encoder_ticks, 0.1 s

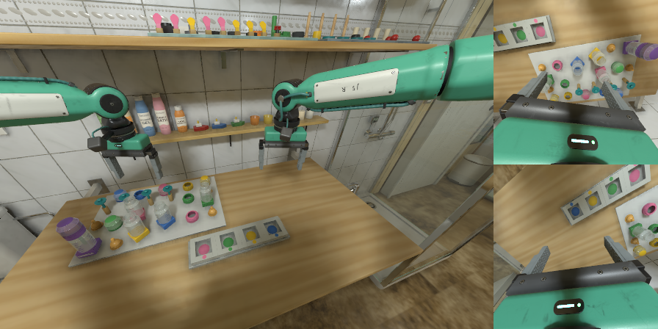R joints 132 21 -124 93 -51 76 -125, 585 -92 1167, 0 0 -100, 0 100 0, 110. L joints 145 51 -138 107 120 -82 39, 532 335 1162, 0 0 -100, 0 100 0, 110. Torso joints 648. Base. Camera 147 4 1459, 83 2 -55, 3 -100 0
3554,2292,641,3110,1469,2913,625,110,3702,2634,483,3264,3413,1113,2496,110,648,0,0,2048

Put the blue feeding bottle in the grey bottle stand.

3556,2293,641,3112,1469,2913,627,110,3704,2635,483,3266,3413,1112,2498,110,648,27,1,2051
